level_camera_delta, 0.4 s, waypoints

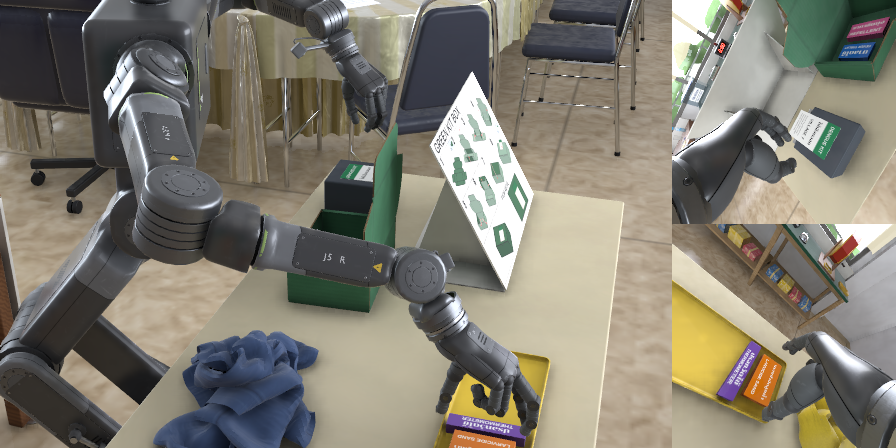R 196 791 991, -3 100 -6, 95 0 -32, 96, tips 15 -9 124, 24 102 125, 6 103 125, -10 40 66, -22 39 60. L 55 695 1823, 5 99 15, -72 -7 69, 26, tips 15 -27 124, 24 -67 125, 6 -67 125, -10 -40 66, -21 -40 60. Base. Camera 869, 0 46 89, 100 0 0

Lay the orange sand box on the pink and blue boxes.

R499553501500499500500t500500500i500501500m500500500r500500500l500500500 L500500500500500500501t500500500i500500500m500500499r500500500l500500500 B500500500
